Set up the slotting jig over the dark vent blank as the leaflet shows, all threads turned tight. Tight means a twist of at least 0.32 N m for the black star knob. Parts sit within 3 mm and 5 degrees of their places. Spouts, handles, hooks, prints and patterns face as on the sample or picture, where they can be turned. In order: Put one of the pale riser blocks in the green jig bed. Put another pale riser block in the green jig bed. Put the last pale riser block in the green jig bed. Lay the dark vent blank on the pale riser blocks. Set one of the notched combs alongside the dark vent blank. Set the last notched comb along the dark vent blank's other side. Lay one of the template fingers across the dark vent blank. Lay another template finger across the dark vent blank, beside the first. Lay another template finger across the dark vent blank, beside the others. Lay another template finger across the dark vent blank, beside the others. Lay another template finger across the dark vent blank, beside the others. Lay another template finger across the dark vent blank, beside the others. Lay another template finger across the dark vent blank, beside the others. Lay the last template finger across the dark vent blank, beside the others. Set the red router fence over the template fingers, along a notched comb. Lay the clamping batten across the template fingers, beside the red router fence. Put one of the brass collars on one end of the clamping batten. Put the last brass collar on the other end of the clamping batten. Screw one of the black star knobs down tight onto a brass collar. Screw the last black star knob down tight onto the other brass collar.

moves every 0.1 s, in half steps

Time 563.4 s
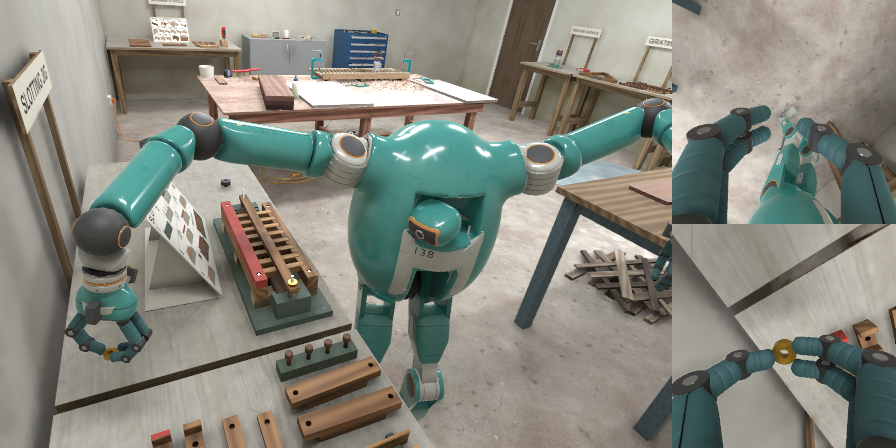C530 R417639369490599490599510497014t500483629i512515630m488514631e439568447 L695625427500600500441500419025t500522646i512479647m488479646e705554501

R604488485499468499500
R607488491501470499500
R607488493501470499500
R607486496501472499500
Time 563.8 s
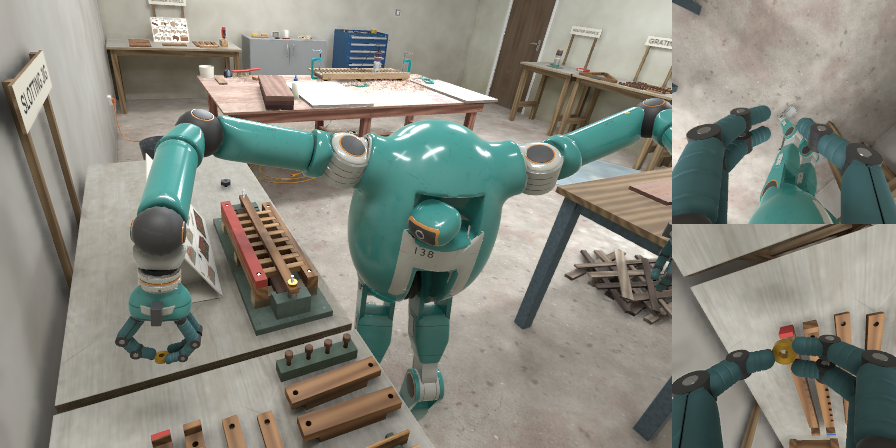C530 R440636366492599487597510520014t500483629i512515630m488514631e439567447 L695625427500600500441500419025t500522646i512479647m488479646e705554501

R608484502501474499500
R606484503500476500500e508492483
R605482505500478500500
R601482506501480499500
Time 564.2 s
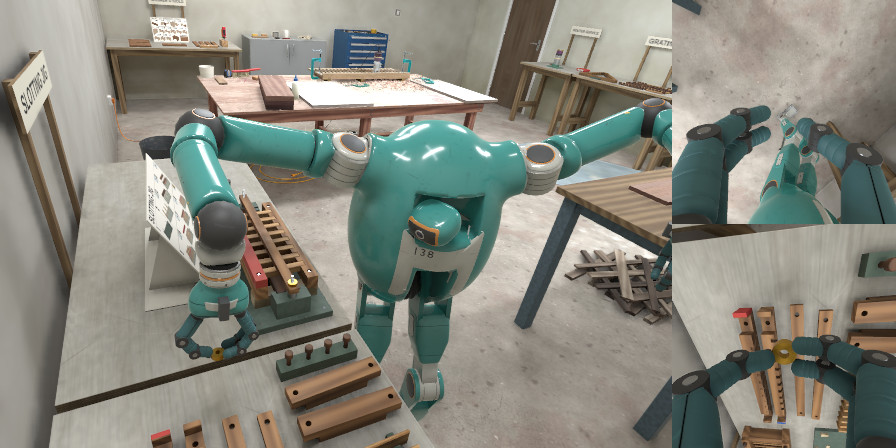C530 R464632366494599486592511539014t500483629i512515630m488514631e441566443 L695625427500600500441500419025t500522646i512479647m488479646e705554501

R591484508501484499500
R570486507500488497500
R544490506501492499500
R521496503500496500500
